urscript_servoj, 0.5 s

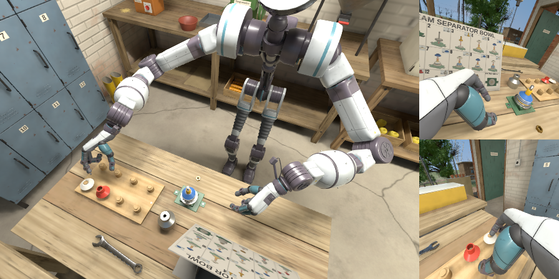R joints 45 59 -20 103 27 -64 96, 793 -507 109, 50 29 -82, 54 -84 3, 47, tips 21 11 154, 21 104 155, 8 54 93. L joints 54 49 -41 117 52 -47 65, 679 81 94, -1 -70 -71, -100 1 0, 19, tips 21 -30 153, 22 -85 155, 9 -54 93. Torso joints 474. Base. Camera 1013 90 899, -56 -23 -79, -40 92 2
servoj([0.7904, 1.0295, -0.3503, 1.7993, 0.4668, -1.1112, 1.6816]) # right
rq_move(153) # right
set_thumb([0.021, 0.011, 0.154]) # right
set_index([0.021, 0.104, 0.155]) # right
set_middle([0.008, 0.054, 0.093]) # right
servoj([0.9395, 0.8545, -0.7230, 2.0393, 0.9099, -0.8192, 1.1261]) # left
rq_move(214) # left
set_thumb([0.021, -0.030, 0.153]) # left
set_index([0.022, -0.085, 0.155]) # left
set_middle([0.009, -0.054, 0.093]) # left
set_torso([0.474])
set_base([0.000, 0.000, 0.0000])

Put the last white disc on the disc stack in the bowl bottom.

servoj([0.8162, 1.0344, -0.3363, 1.6357, 0.5018, -1.0189, 1.6202]) # right
set_index([0.022, 0.105, 0.155]) # right
set_middle([0.009, 0.054, 0.093]) # right
servoj([0.9386, 0.8548, -0.7233, 2.0390, 0.9104, -0.8184, 1.1257]) # left
set_base([0.000, 0.000, 0.0002])
